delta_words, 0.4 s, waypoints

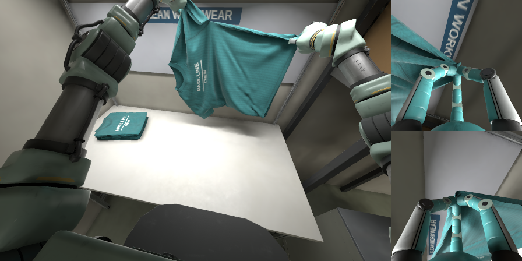R 443 110 674, 19 14 97, -33 94 -8, 2, tips 0 -10 143, 8 4 142, -7 4 143. L -54 -10 771, 19 14 97, -74 -63 23, 1, tips 0 9 143, 7 -4 142, -7 -4 142. Base. Camera 742, 0 70 71, 100 0 0

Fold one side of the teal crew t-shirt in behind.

R right 0 tipaway 0 open 23t500522484i472484475m528484476 L left 1 tipaway 0 open 21t500478485i474515477m528515476 B500500500
